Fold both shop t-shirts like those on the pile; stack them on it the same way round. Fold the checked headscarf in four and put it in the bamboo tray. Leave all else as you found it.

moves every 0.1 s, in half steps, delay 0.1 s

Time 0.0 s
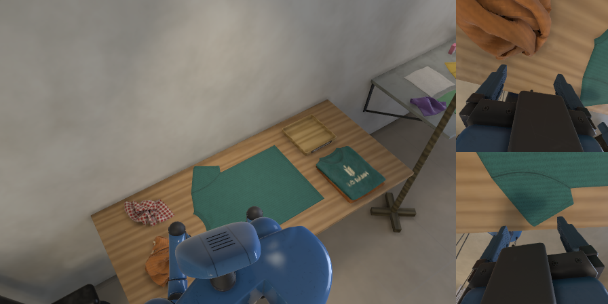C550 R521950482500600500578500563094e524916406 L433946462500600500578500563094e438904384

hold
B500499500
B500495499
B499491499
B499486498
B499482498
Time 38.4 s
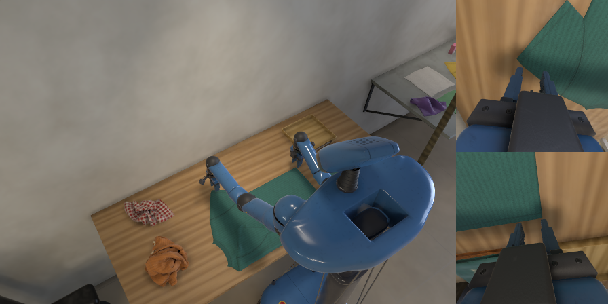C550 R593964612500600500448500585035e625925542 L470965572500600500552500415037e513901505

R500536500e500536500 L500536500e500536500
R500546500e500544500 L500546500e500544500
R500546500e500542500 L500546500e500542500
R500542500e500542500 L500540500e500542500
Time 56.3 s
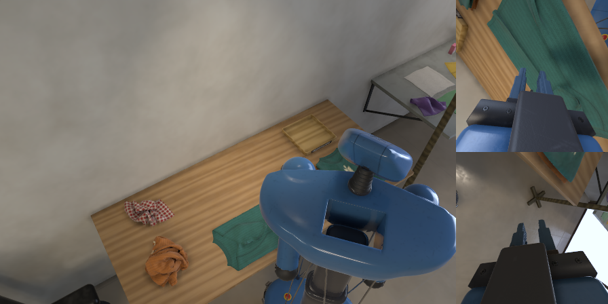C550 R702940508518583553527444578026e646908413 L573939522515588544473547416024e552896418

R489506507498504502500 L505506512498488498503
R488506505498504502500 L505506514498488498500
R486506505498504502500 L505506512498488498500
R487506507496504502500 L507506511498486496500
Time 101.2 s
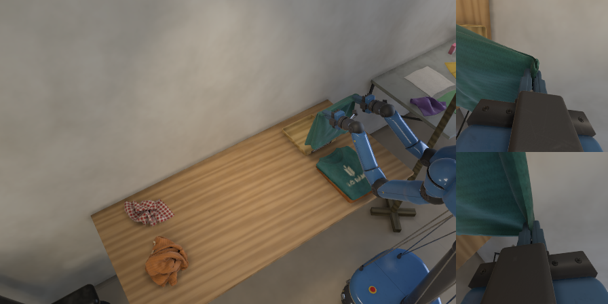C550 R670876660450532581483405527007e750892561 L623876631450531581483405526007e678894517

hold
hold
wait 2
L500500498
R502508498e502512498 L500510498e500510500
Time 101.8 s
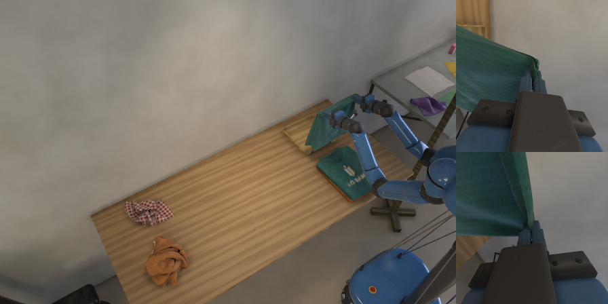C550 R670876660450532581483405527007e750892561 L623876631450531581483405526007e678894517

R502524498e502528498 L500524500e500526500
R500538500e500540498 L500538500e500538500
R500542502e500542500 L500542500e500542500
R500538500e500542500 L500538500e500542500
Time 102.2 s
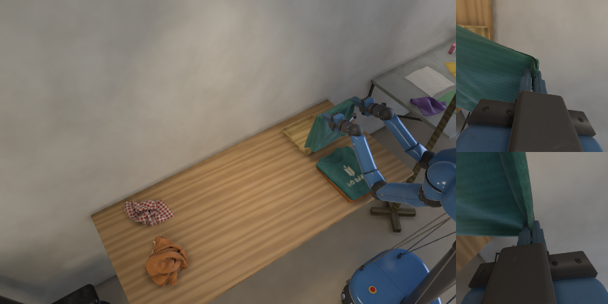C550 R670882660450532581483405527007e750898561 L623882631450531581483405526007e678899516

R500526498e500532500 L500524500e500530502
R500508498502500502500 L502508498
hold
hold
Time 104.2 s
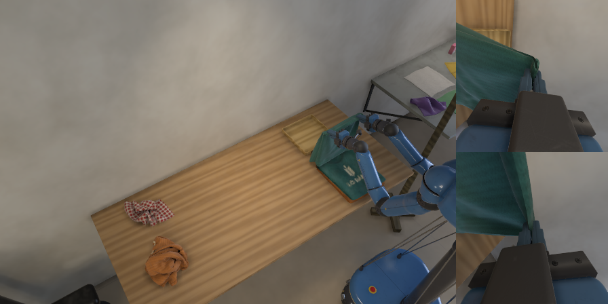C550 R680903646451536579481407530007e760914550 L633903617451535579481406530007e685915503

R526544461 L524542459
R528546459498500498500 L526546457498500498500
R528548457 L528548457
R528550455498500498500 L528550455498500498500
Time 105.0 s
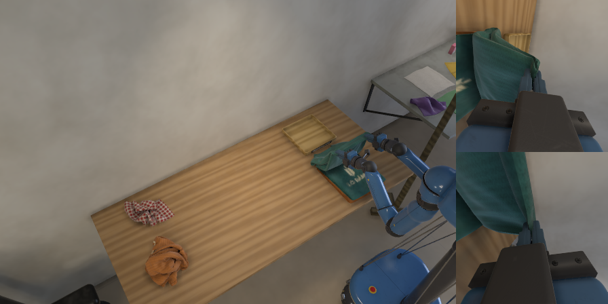C550 R692925627451540578479408534007e777922532 L645925598451539578479408533007e694923479

R529554451 L530554453
R530554453498500498500 L527554451498500498500
R530554455 L528554453498500498500
R528554455498500498500 L528554455498500498500
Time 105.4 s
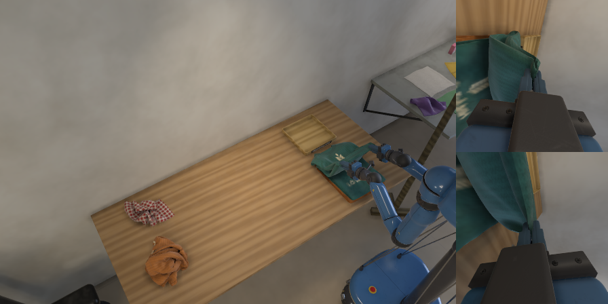C550 R698937616452541577478409535007e787924523 L651937587452541577479409535007e697924466

R526552457 L526552457498500498500
R524550459498500498500 L524550459498500498500
R524548461 L524548461498500498500
R523542464498500498500 L523544464498500498500
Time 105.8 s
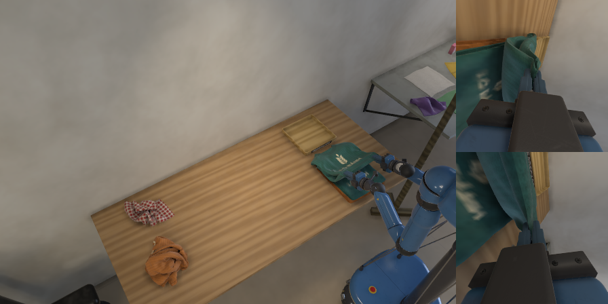C550 R704949607452543577477410537007e796924516 L657949578452543577478410536007e700924456

R523540466 L523540466498500498500
R521538468498500498500 L519536466
R519536470 L517534468498500498500
R515530472498500498500 L517532472
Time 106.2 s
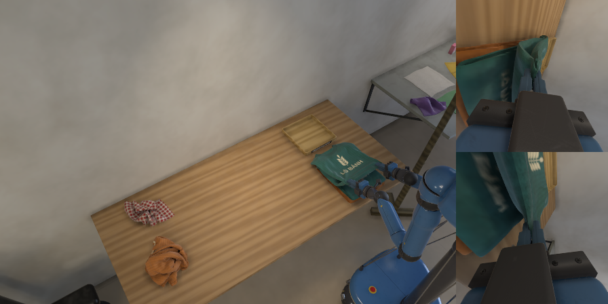C550 R709958600453545576476411538007e803923512 L662957571453544576477410538007e700923448

R516528474 L516528474498500498500
R516524476 L516526474
R514522477498500498500 L514522479
R514520479 L512520479498498498500
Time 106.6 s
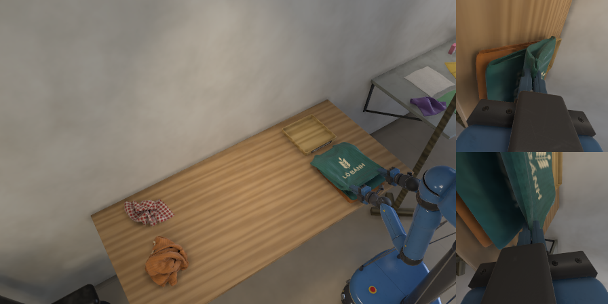C550 R713964593453546575476411539007e808922510 L666964565453545576476411539007e700921442

R512518481 L512518479
R512518481 L512518481
R510516483498500498500 L510516483
R507510489 L507508489
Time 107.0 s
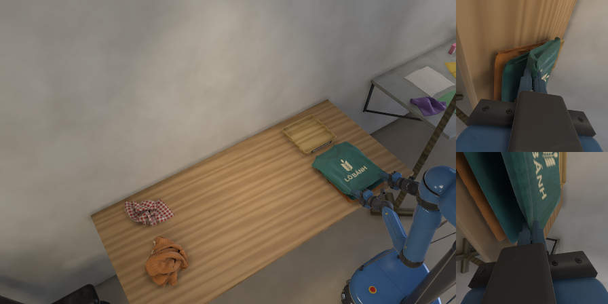C550 R715968590454547575475412540007e811921509 L668968561453546575476411539007e699921440

hold
R500500500 L500500500
hold
hold
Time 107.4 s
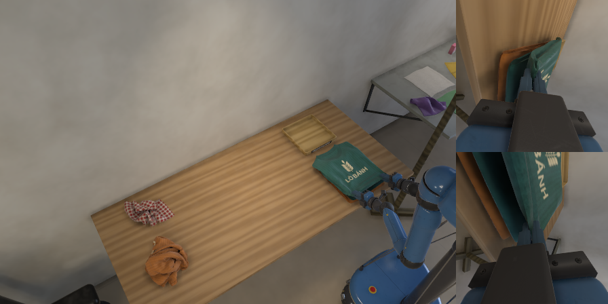C550 R715968589454547575475412540007e811921509 L668968560453546575476411539007e699920439

hold
R502502498 L500502498
R503504494502500500500 L502504498
R505506491502500502500 L504506496
R505506489502500502500 L505506493502500502500
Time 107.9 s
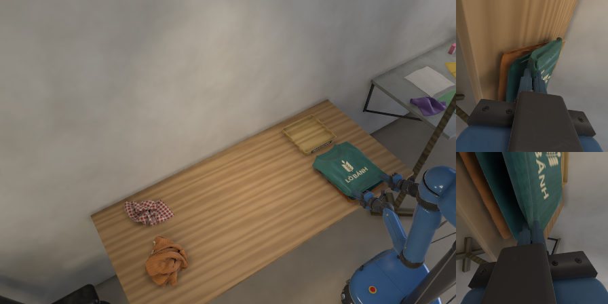C550 R716969588454547575475412540007e812921509 L669969560453546575476411539007e699920439

R507506489 L505508491
R507508489502500500500 L503508494502500500500
R505506491502500502500 L503506494502500500500
R503504494502500502500 L502504496502500502500
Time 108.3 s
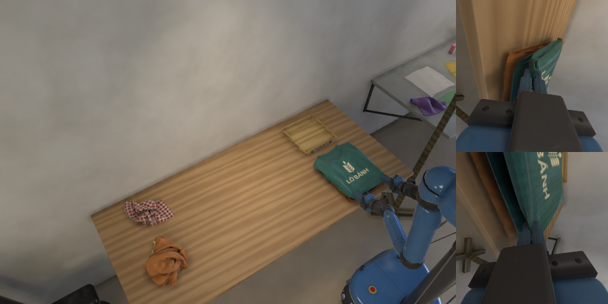C550 R717971586453545576476411538007e813920509 L669971558453545576476411538007e698920438

L502502498
hold
R502500500 L500500498
hold
hold
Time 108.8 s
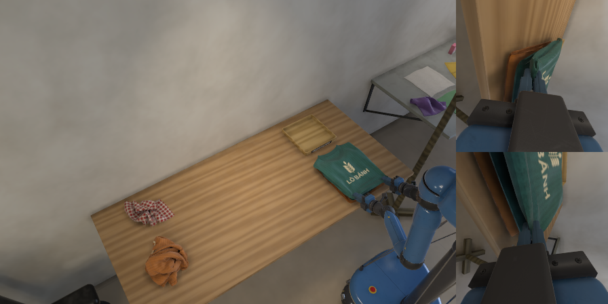C550 R717971586453544576477410538007e814920509 L670971558452544576477410537007e698920437

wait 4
R498498502500500500505 L498498502500500500504
R498496502500500500508 L498496504500500500508
R498494502 L498496504
R498494502500500500515 L498494502500500498515
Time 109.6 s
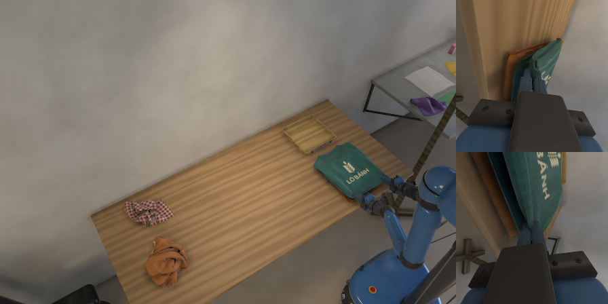C550 R717971586453544576477410538015e814920509 L669971558452544576477410537016e698920438

R498496502 L498494502
R500496502500500500508 L500496500500500500508
R500494500
R500496500500500498500 L502498498
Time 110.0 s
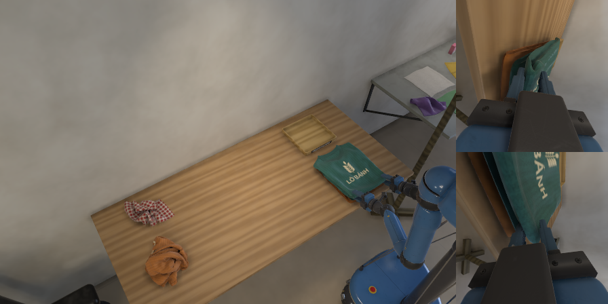C550 R717970586453544576477410538030e814920509 L669969559452544576477410537030e698920438

R504494496498500498500 L503496494496500498500
R509494489496500496500 L507494489494500497500
R514494481494500497500 L512494481496500496500
R518494476494500497503 L515494472496500496503
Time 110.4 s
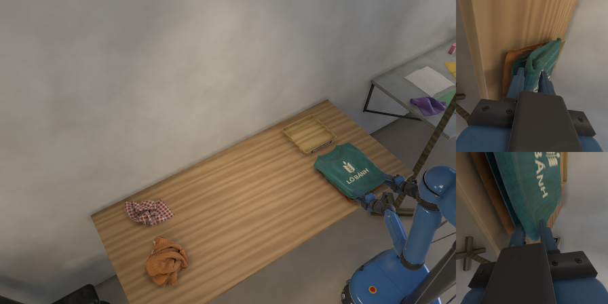C550 R718969585454547575475412540030e815920509 L670968557453547575476411540030e698920436

R521494472496500496500 L515494470494500497500
R521494472496500496504 L513492471494500497504
R518494478494500497500 L512492475496500496500
R513492485494500497500 L508492477494500497500
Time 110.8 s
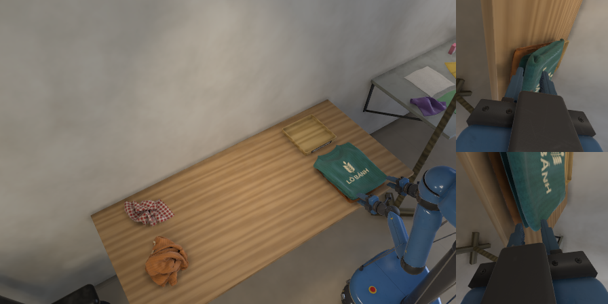C550 R723967579455551573473414543034e821918508 L674967550454551573473414543034e696918431

R509488491493500495500 L500488484491500495500
R508484495491500495500 L497486488491500495500
R508480497489500495503 L497480490491500495503
R510478499489500493500 L497476490489500493500
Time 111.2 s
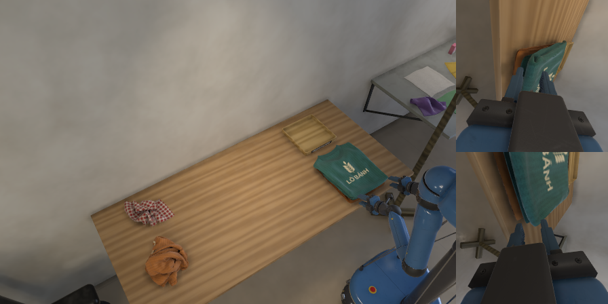C550 R725964577457558569469419549037e823917507 L674964547457558569470418549037e697916427

R510472501489500493500 L495472488489500493500
R513468505489500495500 L493468489489500495500
R513466507489500495500 L491466489489500495500
R513462507489500493503 L491462491489500493503
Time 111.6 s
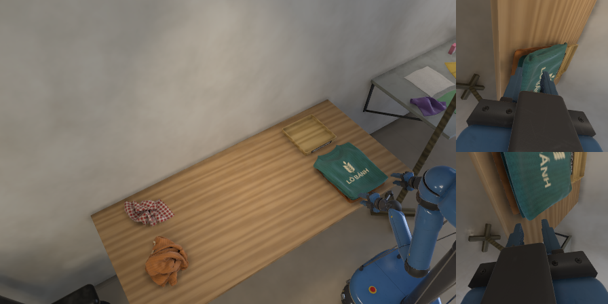C550 R728958578460565565466424555037e823916505 L673958545460564565467423555037e699916426

R513458509491500493500 L491460491489500493500
R513462509491500495500 L491462491491500495500
R507476505494500497500 L493476495
L496492498498500498500
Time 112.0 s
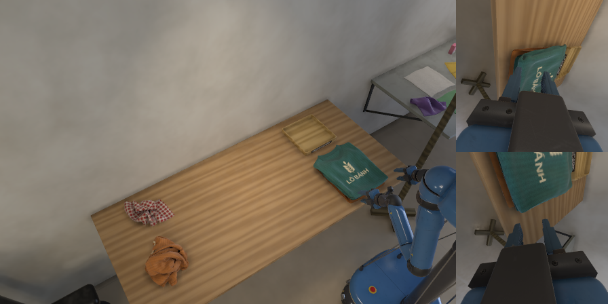C550 R730950579463571560463429560040e820917502 L671950542463570561463429560040e702916428

hold
hold
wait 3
L500500502
hold
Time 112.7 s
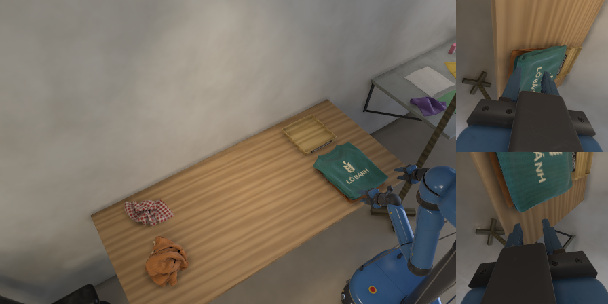C550 R730949579463571560462430560040e819917502 L670949542463571560463429560040e703917428

hold
hold
hold
B500503500
B501507500
